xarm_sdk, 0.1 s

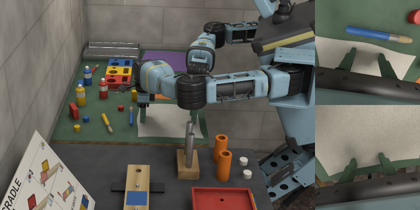R 387 159 19, 0 -1 -100, 30 -95 1, 54. L 581 218 18, 0 0 -100, 29 -96 0, 54. Base. Camera 136 1562 898, 24 -83 -50, -96 -29 3
right.set_servo_cartesian([386.8, 159.2, 19.1, 179.7, 0.1, 17.4])
right.set_gripper_position(418)
left.set_servo_cartesian([581.1, 217.6, 18.2, -179.7, -0.1, 17.0])
left.set_gripper_position(418)
base.move(0.0, 0.0, 0.0)

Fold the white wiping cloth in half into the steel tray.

right.set_servo_cartesian([386.8, 159.2, 16.2, 179.7, 0.2, 17.3])
left.set_servo_cartesian([581.1, 217.6, 15.3, -179.7, -0.1, 17.0])
base.move(0.0, -0.2, 0.0)
